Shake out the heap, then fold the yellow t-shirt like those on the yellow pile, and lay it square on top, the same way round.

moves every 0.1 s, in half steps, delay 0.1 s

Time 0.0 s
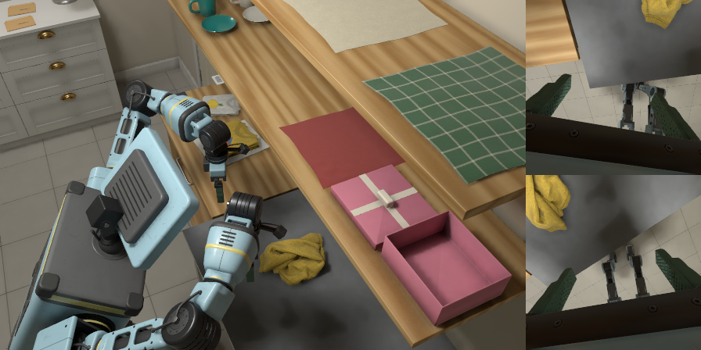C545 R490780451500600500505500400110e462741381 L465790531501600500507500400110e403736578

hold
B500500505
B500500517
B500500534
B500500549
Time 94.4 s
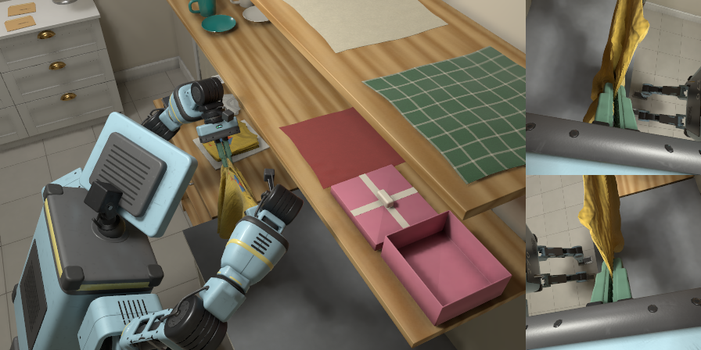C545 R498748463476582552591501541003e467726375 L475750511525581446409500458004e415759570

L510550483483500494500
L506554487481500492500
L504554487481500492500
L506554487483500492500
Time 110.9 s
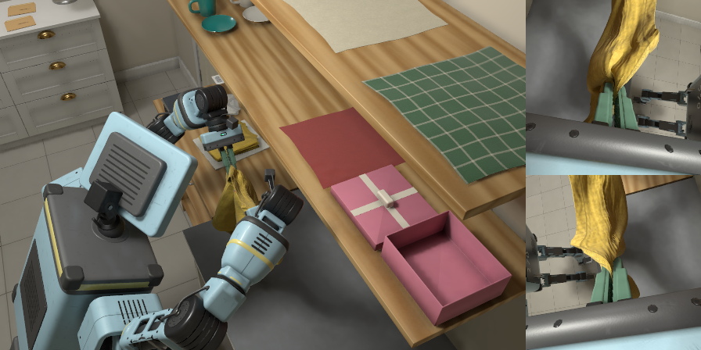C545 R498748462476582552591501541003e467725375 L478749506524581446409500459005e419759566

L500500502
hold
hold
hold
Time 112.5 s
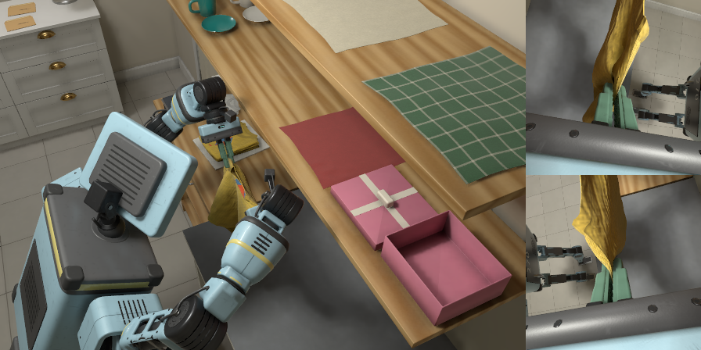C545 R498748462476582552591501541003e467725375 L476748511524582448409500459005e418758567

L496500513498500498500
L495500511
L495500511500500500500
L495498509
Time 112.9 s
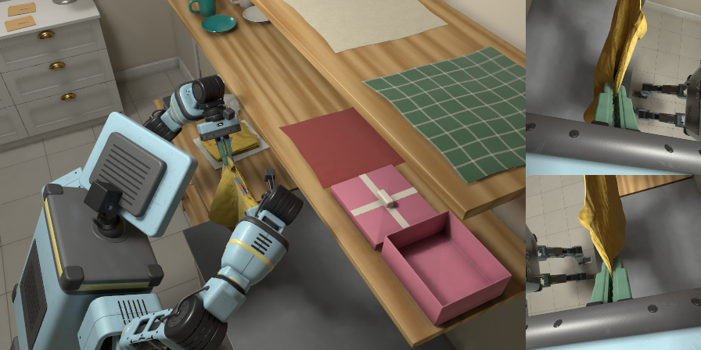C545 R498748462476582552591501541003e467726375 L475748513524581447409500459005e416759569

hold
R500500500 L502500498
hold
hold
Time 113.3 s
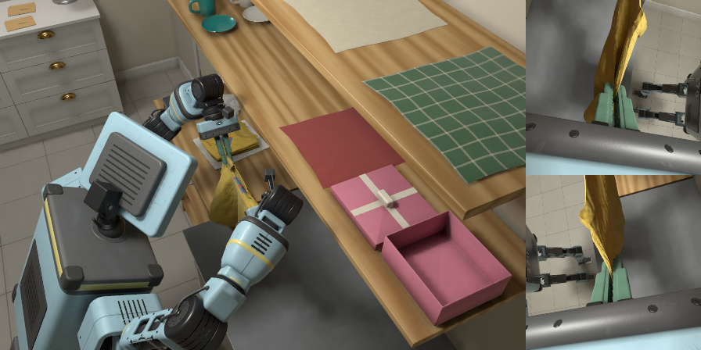C545 R498748462476582552591501541003e467725375 L475748514524582447409500459005e416759569

hold
hold
hold
hold
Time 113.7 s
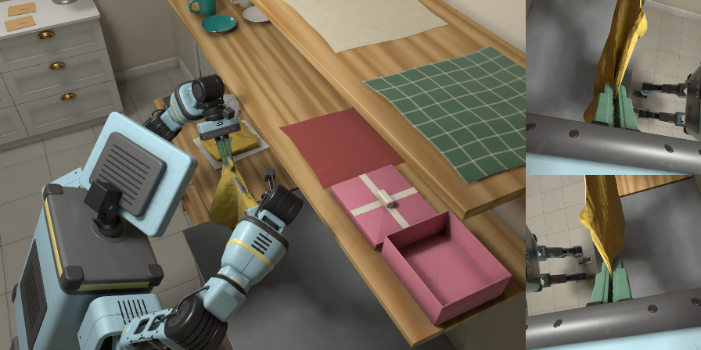C545 R498748463476582552591501541003e467725375 L475748514524582447409500459005e416759569

hold
hold
hold
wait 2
R498502498 L496502499
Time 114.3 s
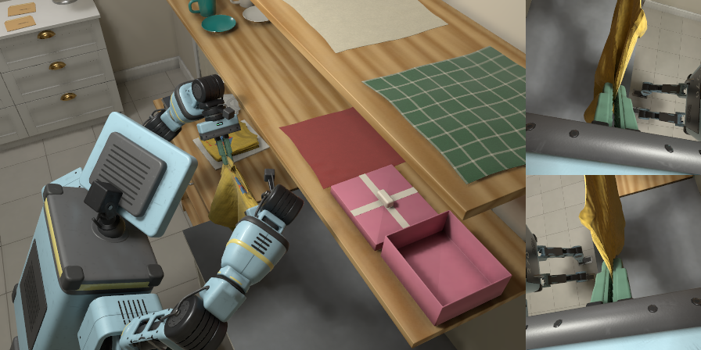C545 R498748463476582552591501541003e467725375 L475748514524582447409500459005e416759569

R487518490502500500500 L485516490
R473534481 L472534481498500498500
R465542476504500501500 L467544474
R465544476 L467544474496500499500
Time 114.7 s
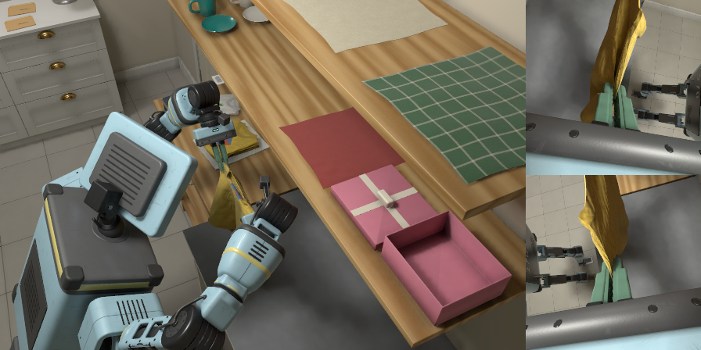C545 R494753460476581553591500541003e466727370 L471753511525581447409501459005e415763571

R467544476502498502500 L467542474
R467542476504498501500 L465544474
R465542476 L467544474498500500500
R469544480502500500500 L471546475
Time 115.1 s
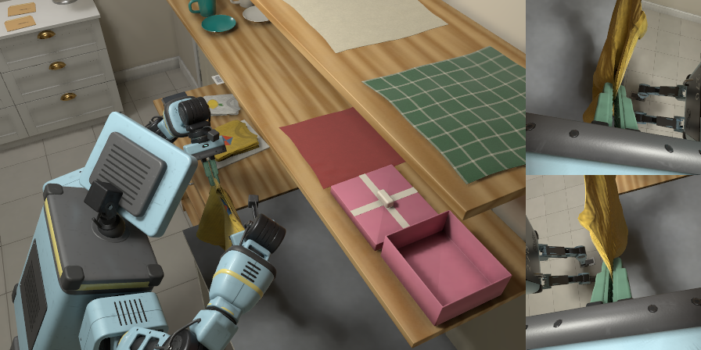C545 R487762455475579555591500541003e464731359 L464762505526580445409501458005e413770576

R495552493e508524481 L495552493
R523560507498500500500e523520505 L523560507
R538566515496500499500e528514519 L538566515502500502500
R540566515494500497500 L538568515504500503500
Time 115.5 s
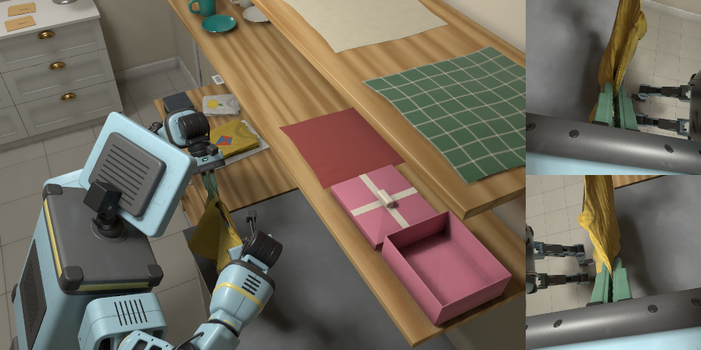C545 R486772454475579556591500541003e465736355 L463772503526579445409500458005e411778578

R536564512 L536564514504500501500
R536564512496500499500 L536564514504500501500e500526500
R538564513496500499500 L536564516504500501500
R538566515496500497500 L536564516504500501500
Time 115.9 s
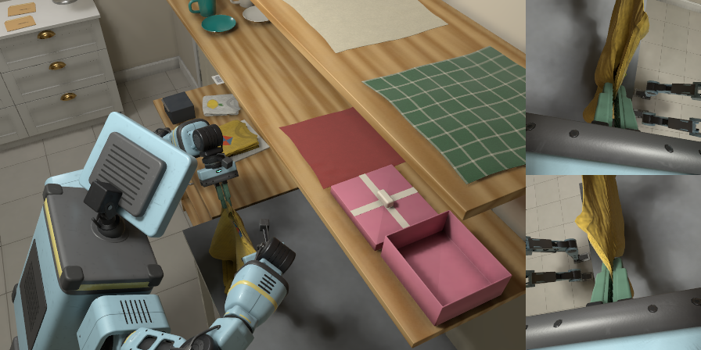C545 R495788457476582552591500541003e471738360 L472788507524582448409500458005e411785578

R536566516496500497500 L538564513504500501500
R536564514 L536564514504500501500
R536564512496500499500e530522529 L536564514504500501500
R538564513496500499500e530524531 L536564514504500501500
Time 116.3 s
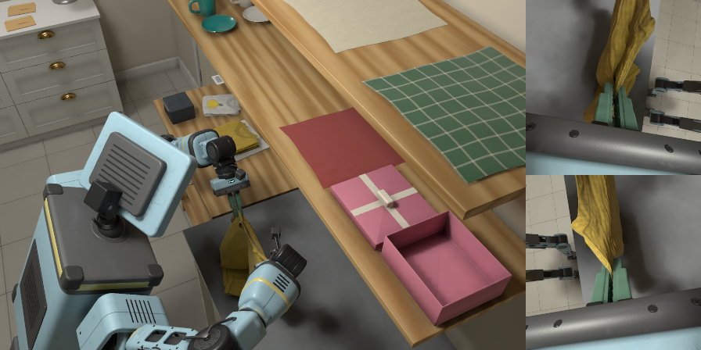C545 R503803460477584550591500542003e476741367 L480803510523584450409500459005e412792577

R536564514496500497500e528524531 L536564514504498501500
R536564514 L536564514504498501500
R534564512498500498500 L536564514504500501500
R536564512496502499500 L536562514504500501500
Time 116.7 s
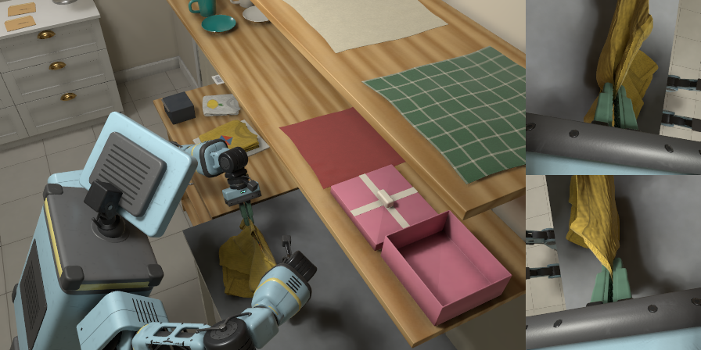C545 R510815463478585547591500542003e483747374 L487815513522585452409500458005e414798575

R536564514e526534533 L536564512
R536564514498500498500e527548527 L536564514504500500500
R536564512498500496500e526548527 L534564514504500501500e510514485
R536564512496500497500e524550527 L534564512
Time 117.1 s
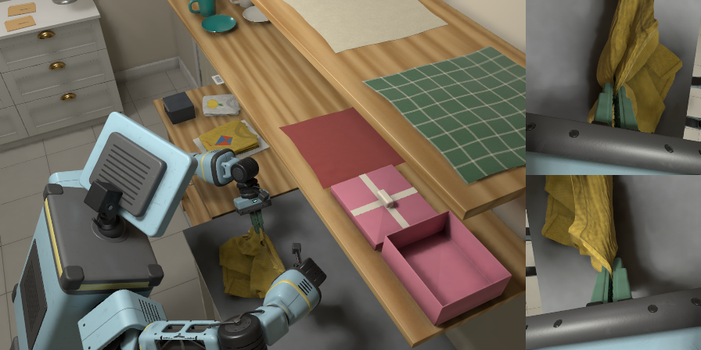C545 R518831466479587545591500542003e488754381 L495831516520587455409500459005e416803572

R536562512e524556527 L536562514504498500500
R536566512496500499500e520552534 L536566514504498501500
R542556513496502497500e515540538 L542554515504500501500
R544546517496500497500e515546542 L546546514506500501500
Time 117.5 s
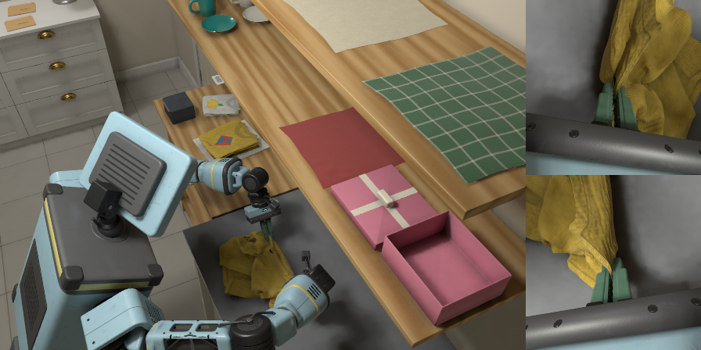C545 R526844469480588542591500542003e493766387 L503844519519588457409500459005e419806567

R540532513496500497500 L540532513506500501500
R531526508496500497500e508560515 L531524508e514496480
R525522509e506580503 L525522507504500501500e519498473
R525522503498502498500e504584500 L523520507
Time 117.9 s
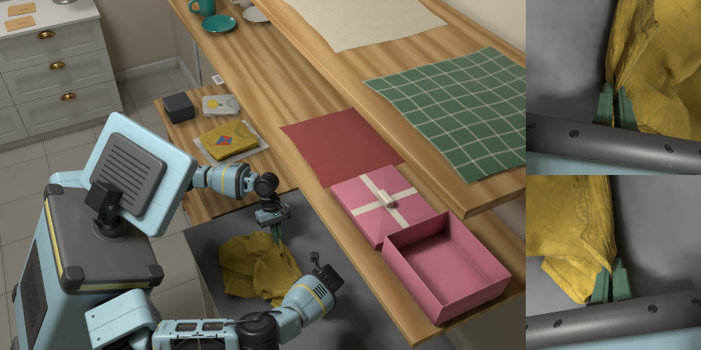C545 R533852472482590539591500542003e496776394 L511852522518590460409500459005e425806560

R518508502498502498500e500550504 L516508502
Re500520502 L502508504
L498500502
R498500500
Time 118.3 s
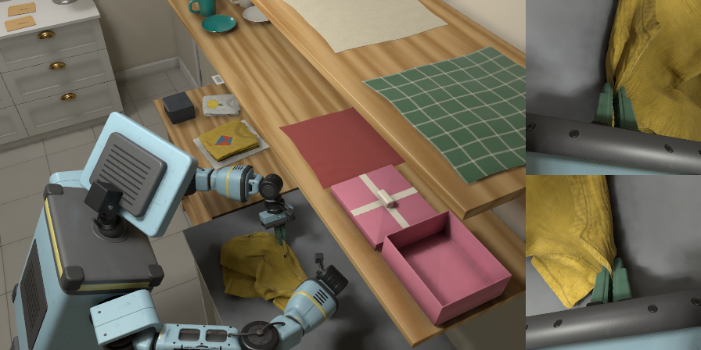C545 R536854472483591538591500541003e496788394 L513854522517591461409500459005e428806556

hold
hold
hold
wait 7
L500500500500498500520
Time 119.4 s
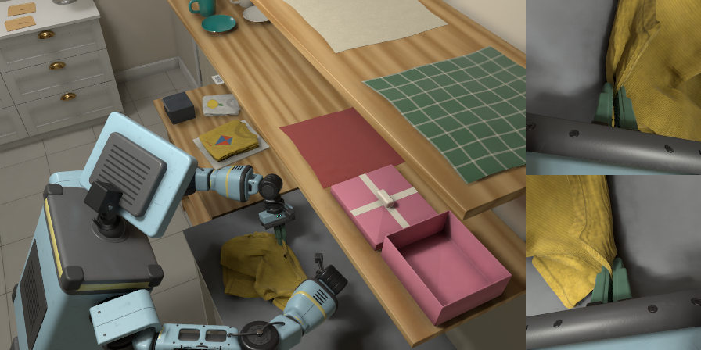C545 R536854472483591539591500541003e496787394 L513854522518591461409500459005e427806556

hold
hold
hold
hold
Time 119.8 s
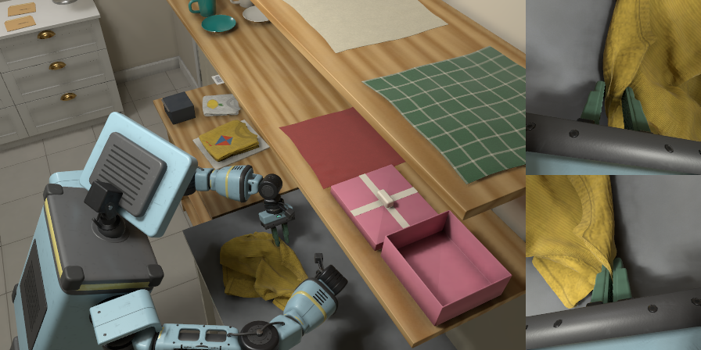C545 R536854472483591538591500541003e496787394 L513854522518591462409500458025e427806557

hold
hold
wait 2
L497482508500500500503
L494466515500502500505
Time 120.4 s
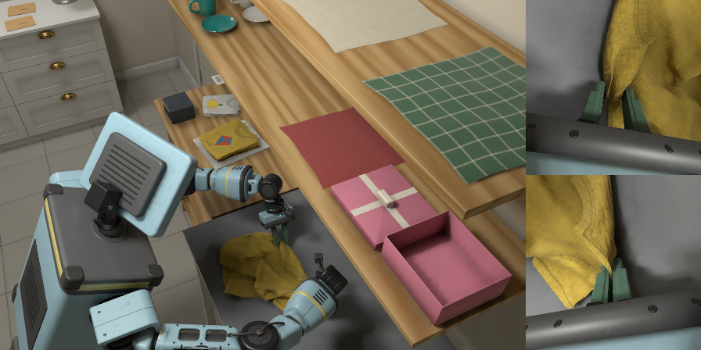C545 R536854472483591538591500541003e496787394 L513854522518591462409500458025e427806557

L492456519
L490458517502500500512
L486464518513500504500
L480472519521500509513
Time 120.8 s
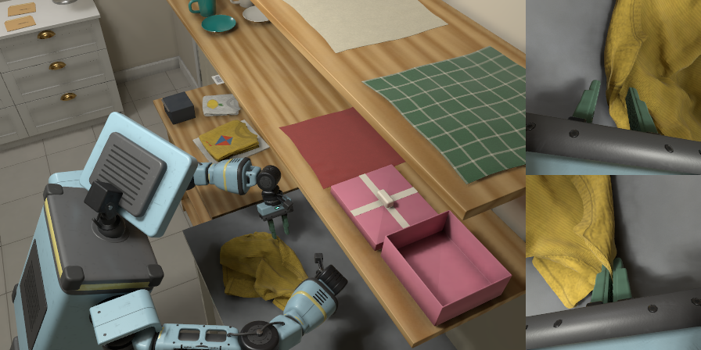C545 R536854472483591539591500541003e496787394 L512847525518591462409500459037e426803560

L478474517526500513500
L474476519528500513513
L474474519528500513500
L476474521526500513512
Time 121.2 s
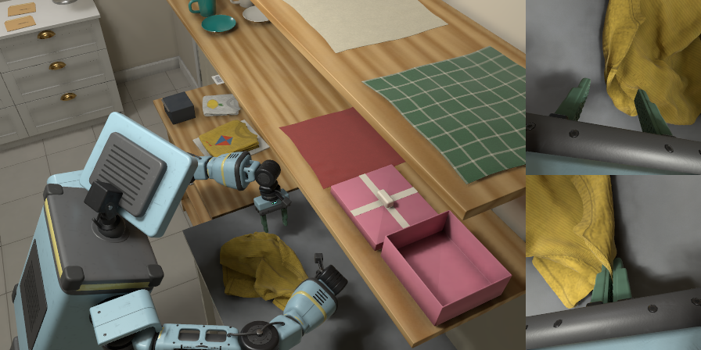C545 R536854472483591538591500541003e496787394 L507839530510597479409500459068e427796561

L476474519526502513500
L478476517526502511500e505466495
L485484512517500506500
hold
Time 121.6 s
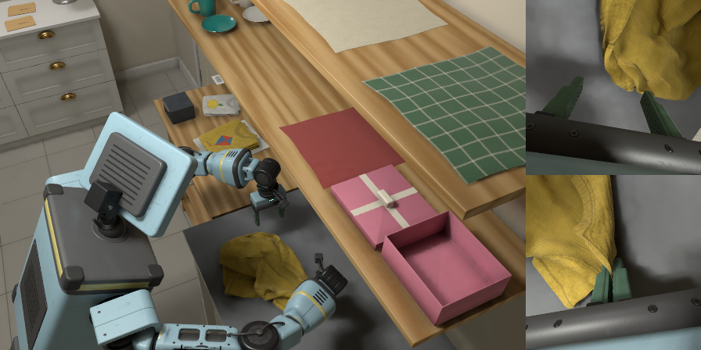C545 R536854472483591538591500541003e496787394 L502834534501600498409500459080e428789560

L498502502500500502500
hold
hold
L500506502500488500495
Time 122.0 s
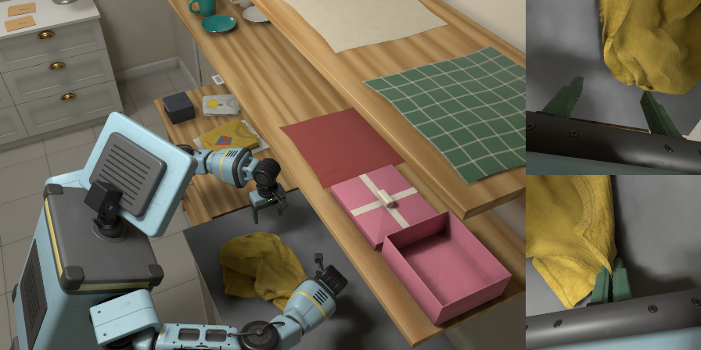C545 R536854472483591538591500541003e496787394 L501833535500600500409500459080e429788560

L500514504500476500490
L501518506498472500500
L501518508498472500495
L499516508500472500500
